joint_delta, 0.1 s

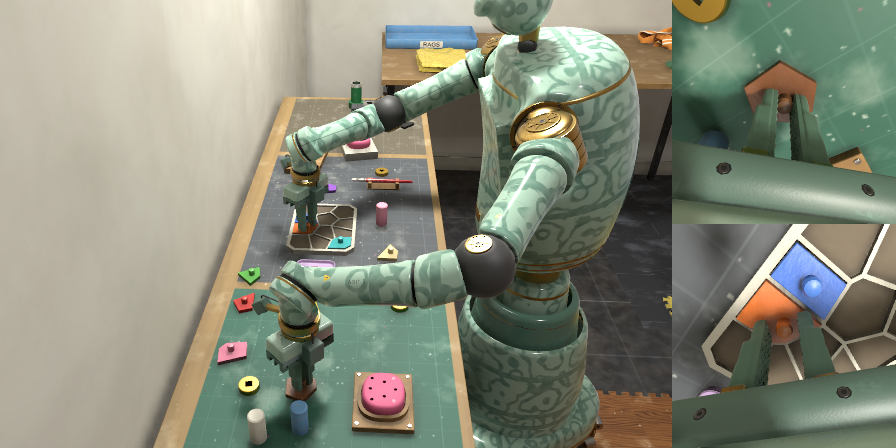R joints 73 3 -66 65 93 -117 -51, 564 -12 31, 1 0 -100, -59 -81 0, 25. L joints 76 65 -79 76 108 -89 -7, 520 485 23, 1 0 -100, -71 -71 -1, 13. Torso joints 246. Camera 402 1234 847, 6 -84 -55, -100 -7 -1

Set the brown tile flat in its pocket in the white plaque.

R503504500509508491509500 L505503501506504492506487
